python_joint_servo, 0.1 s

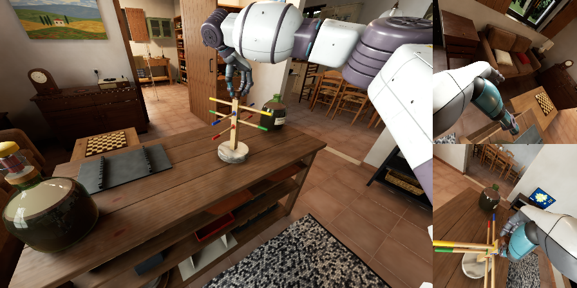R joints 148 45 -105 78 73 -113 113, 837 -434 340, 0 1 -100, 0 -100 -1, 26, tips 21 35 153, 34 80 154, 8 82 154. L joints 56 53 24 127 43 -105 112, 649 532 358, 78 -36 -51, -22 -92 31, 119, tips 21 14 152, 30 -130 154, 6 -130 154. Torso joints 334. Base. Camera 244 -39 524, 75 -37 -55, -44 -90 0
right.servo_j([2.591, 0.780, -1.831, 1.361, 1.277, -1.978, 1.970])
right.gripper.move(0.026)
right.move_thumb(0.021, 0.035, 0.153)
right.move_index(0.034, 0.080, 0.154)
right.move_middle(0.008, 0.082, 0.154)
left.servo_j([0.971, 0.931, 0.422, 2.225, 0.756, -1.826, 1.951])
left.gripper.move(0.119)
left.move_thumb(0.021, 0.014, 0.152)
left.move_index(0.030, -0.130, 0.154)
left.move_middle(0.006, -0.130, 0.154)
torso.move(0.334)
base.move(0.000, 0.000, 0.000)

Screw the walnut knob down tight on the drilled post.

right.servo_j([2.601, 0.763, -1.862, 1.337, 1.299, -1.997, 2.013])
right.gripper.move(0.025)
right.move_thumb(0.021, 0.034, 0.153)
right.move_index(0.034, 0.081, 0.154)
right.move_middle(0.008, 0.083, 0.154)
left.servo_j([0.974, 0.931, 0.421, 2.226, 0.757, -1.827, 1.953])
